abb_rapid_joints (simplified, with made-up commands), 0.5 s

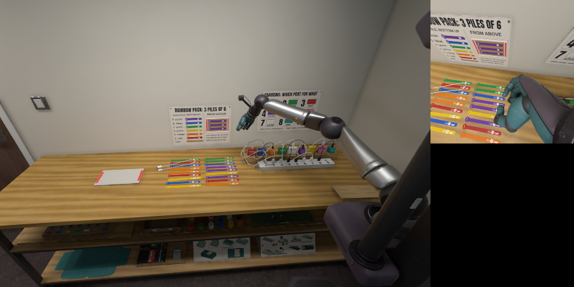R joints -15 75 83 38 101 -66 -107, 657 478 272, -25 53 -81, 93 -8 -35, 11, tips 17 29 107, 17 66 108, 7 44 74, -10 40 66, -22 39 60. Torso joints 720. Base. Camera -394 597 823, 85 1 -52, 1 -100 0
MoveAbsJ [-15.1,74.8,82.6,37.6,101.5,-66.3,-106.8], v10, fine, tool0;
g_MoveTo 11.1;
Set_thumb [17.5,28.7,106.6];
Set_index [17.4,65.6,108.0];
Set_middle [6.7,44.0,74.0];
Set_ring [-10.1,39.9,66.0];
Set_little [-21.6,39.3,59.6];
Set_torso [720.0];
Set_base [0.0,0.0,0.0];

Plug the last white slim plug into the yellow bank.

g_MoveTo 11.5;
Set_thumb [17.1,28.6,106.4];
Set_index [16.7,66.3,108.2];
Set_middle [6.7,44.0,74.1];
Set_ring [-10.2,39.9,66.1];
Set_little [-20.6,39.4,59.7];
Set_base [-10.8,105.7,0.1];
